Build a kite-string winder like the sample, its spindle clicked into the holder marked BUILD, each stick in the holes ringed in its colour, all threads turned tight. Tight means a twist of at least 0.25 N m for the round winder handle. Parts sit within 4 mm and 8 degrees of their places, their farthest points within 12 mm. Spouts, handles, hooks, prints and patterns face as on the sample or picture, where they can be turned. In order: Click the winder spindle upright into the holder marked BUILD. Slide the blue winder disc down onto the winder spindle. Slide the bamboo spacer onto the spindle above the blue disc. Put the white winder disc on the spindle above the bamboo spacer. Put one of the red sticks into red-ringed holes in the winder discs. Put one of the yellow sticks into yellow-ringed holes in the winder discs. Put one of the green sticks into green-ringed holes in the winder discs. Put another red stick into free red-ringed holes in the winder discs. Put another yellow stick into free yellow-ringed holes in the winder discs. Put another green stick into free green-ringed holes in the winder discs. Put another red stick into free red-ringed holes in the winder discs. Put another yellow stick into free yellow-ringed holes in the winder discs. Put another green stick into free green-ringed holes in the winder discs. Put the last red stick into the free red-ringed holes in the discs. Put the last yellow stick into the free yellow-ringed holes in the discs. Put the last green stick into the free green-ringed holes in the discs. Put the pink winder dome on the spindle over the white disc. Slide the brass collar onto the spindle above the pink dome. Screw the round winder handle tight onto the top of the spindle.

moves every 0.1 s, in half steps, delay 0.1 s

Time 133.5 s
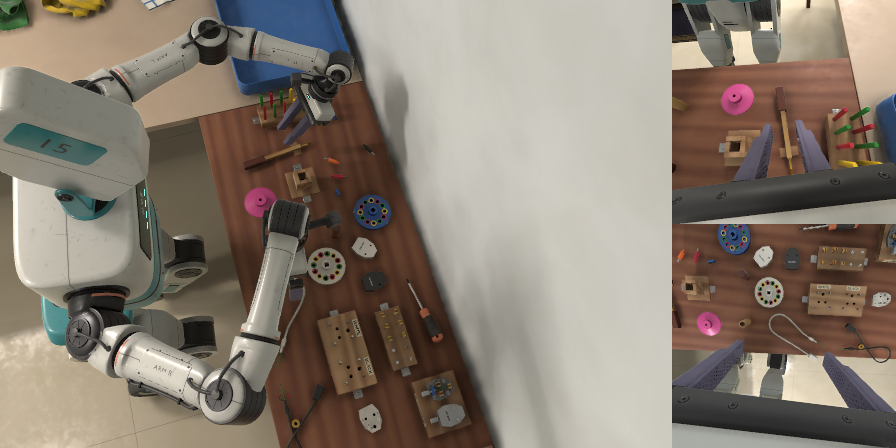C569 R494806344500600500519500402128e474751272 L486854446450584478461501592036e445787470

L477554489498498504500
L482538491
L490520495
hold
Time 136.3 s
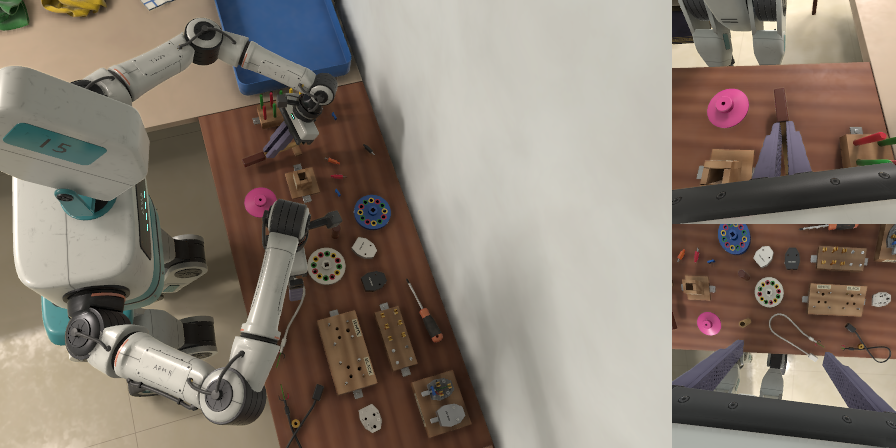C569 R494806344500600500519500402128e474751272 L476866441448582476456499590009e440793475

L499470486512466509500
L497480484512464509500
L497484484510464509500
L499488484510466509500
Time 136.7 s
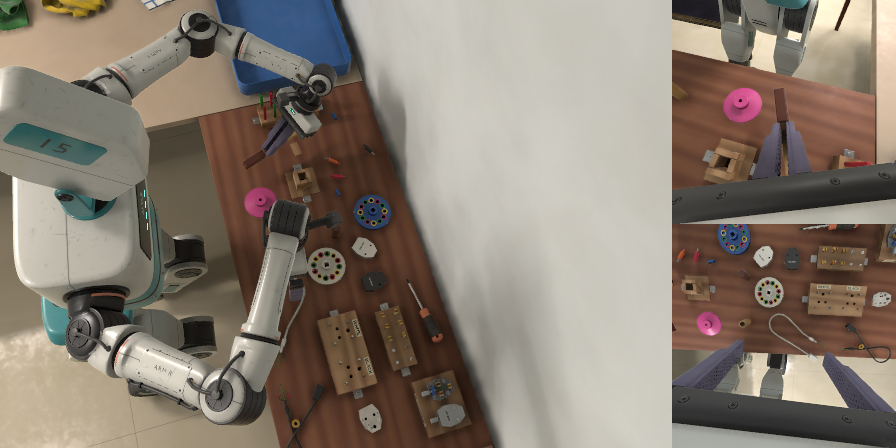C569 R494806344500600500519500402128e474751272 L475858437450581469434487574009e437790478

L499488486512464509500
L499488484512464509500
L499488486510464509500
L499488486510466509500
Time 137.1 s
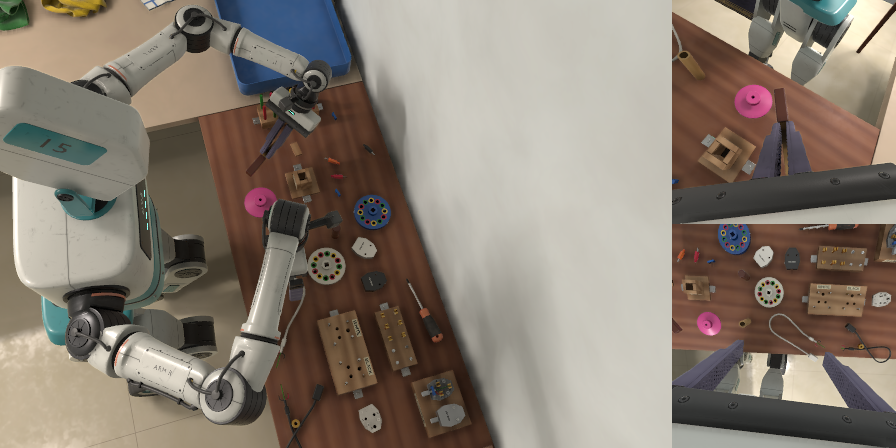C569 R494806344500600500519500402128e474751272 L475855434454581463418477552009e434789480

L499488484512466509500e491486510
L499488486511464511500
L499490486509464511500
L499490486509466511500
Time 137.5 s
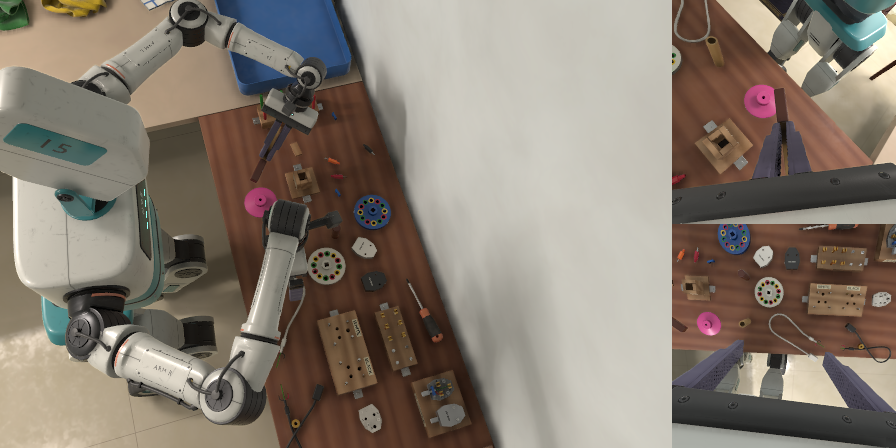C569 R494807344500600500519500402128e474751272 L475853431458581459410469529009e432787482

L499488486509466513500
L499488484507464512500
L499488484507464512500
L499488486507464512500
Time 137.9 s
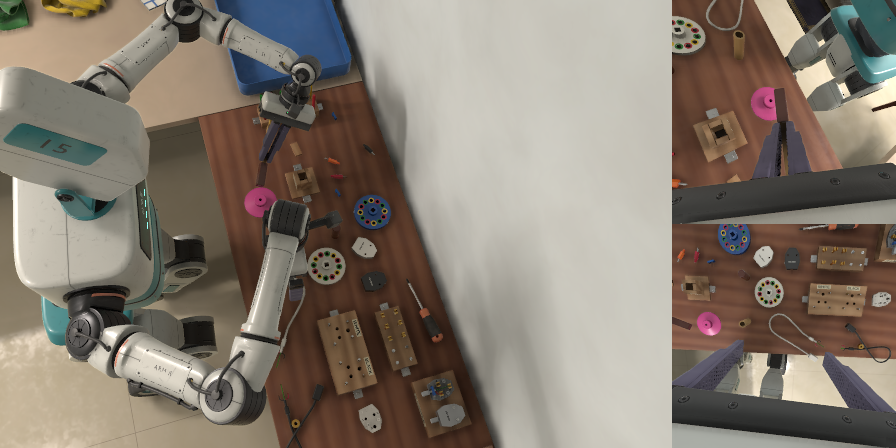C569 R494806344500600500519500402128e474751272 L474851428464581453409459499009e429785485

L499488486507466512500
L499488486507466514500
L499488484507466514500
L499488484505466514500
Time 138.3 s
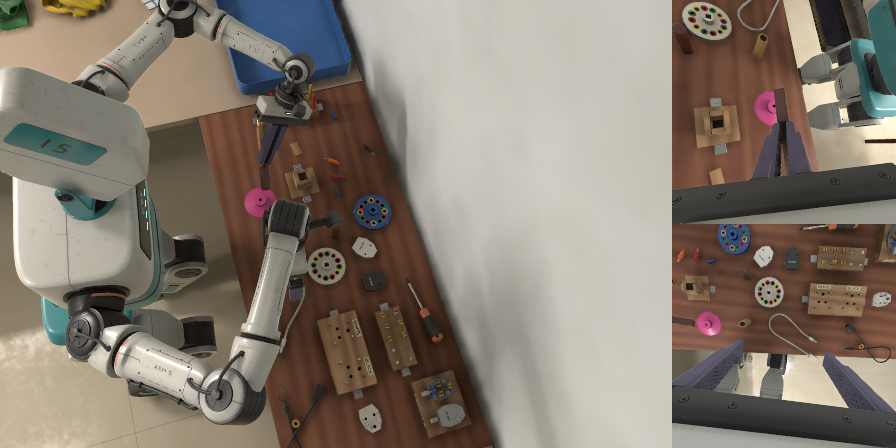C569 R494806344500600500519500402128e474751272 L474848424468580449417450473009e426784486

L499488486505466514500e485488509
L499490488503468514500e490484507
L501490488503472512500e486490507
L501492490503476510500
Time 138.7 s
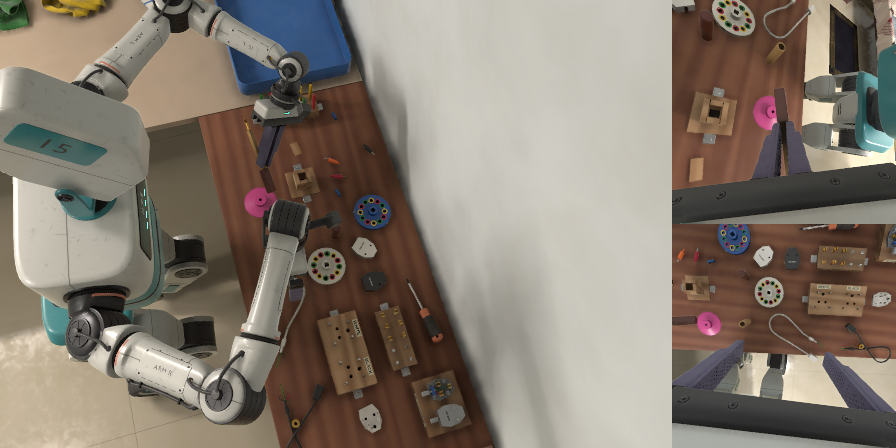C569 R494806344500600500519500402128e473751272 L474846421473579445432444452009e423782488

L498494492501478510500
L501492490501474512500
L501490488503470514500
L501488488503466516500
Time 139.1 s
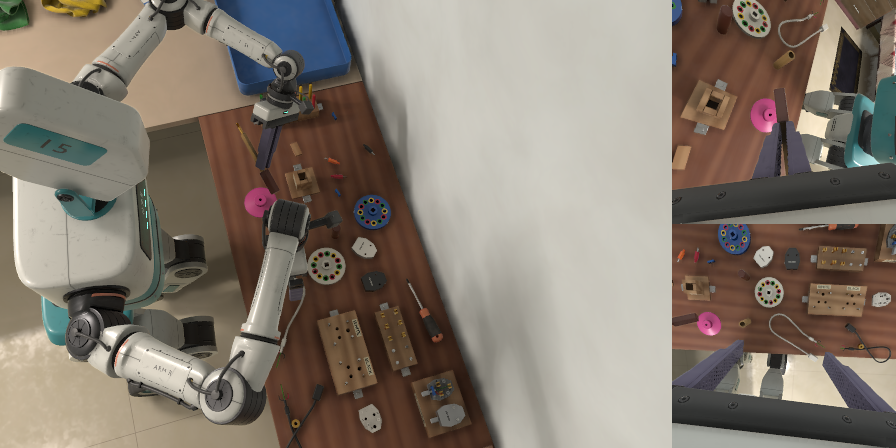C569 R494806344500600500519500402128e474751272 L474844420477578442445440441009e422781489

L503490490503466516500
L505490490503466516500
L504490492501466518500
L504492494501466518500
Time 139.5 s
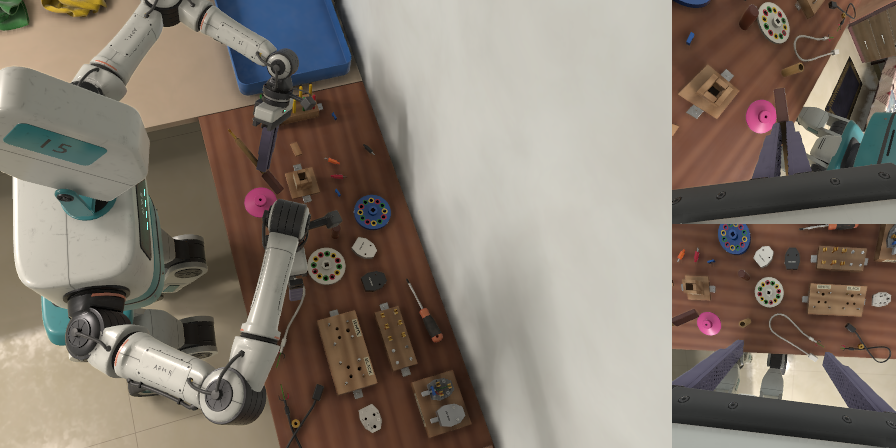C569 R494806344500600500519500402128e474751272 L475842417483577439470437429009e419780490

L506494494501468518500
L508494494501468518500
L510494497499466518500
L512494501499466518500
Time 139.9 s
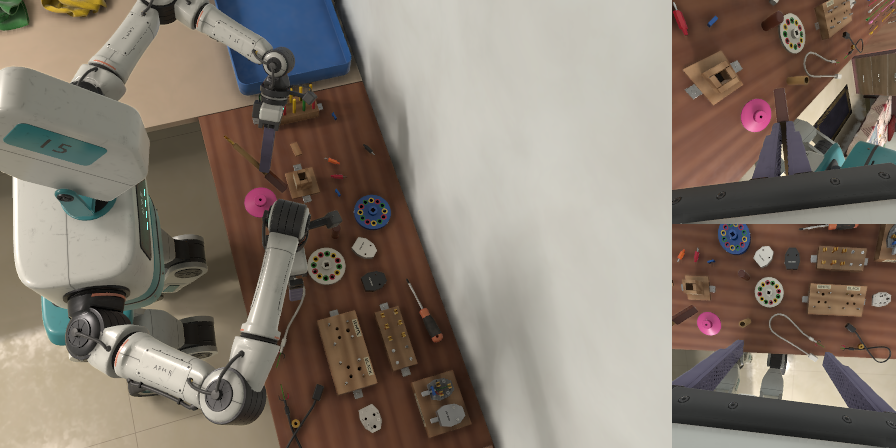C569 R494806344500600500519500402128e474751272 L476840416489575435501435424009e416780492

L512494501499468518500
L512496501497470518500
L512498503497472518500e494490502
L512500505497476516500e496494502
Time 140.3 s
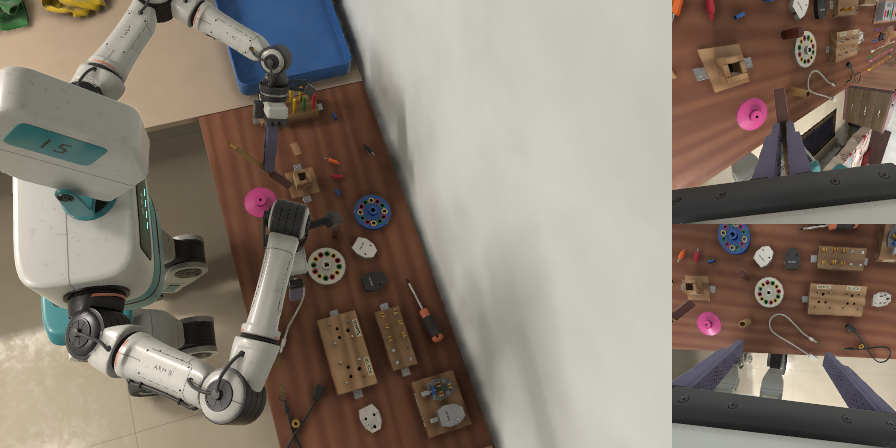C569 R494806344500600500519500402128e474751272 L479839416494573432525436428009e415779492

L514498505497478514500e496500502
L514500507497476516500e496502502
L516498507497472518500e494496502
L518498507495468522500
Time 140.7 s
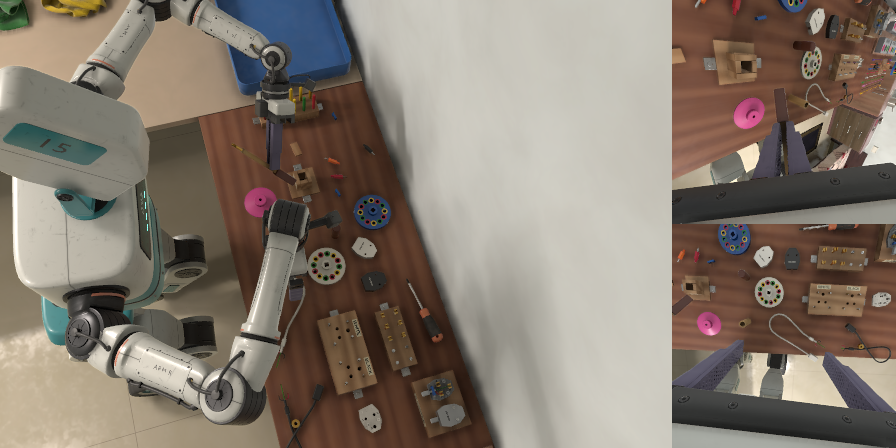C569 R494806344500600500519500402128e474751272 L481839417498571430546438436009e414779492

L518498507495468522500
L518498507495470522500
L518498507493470522500
L518498505493470522500
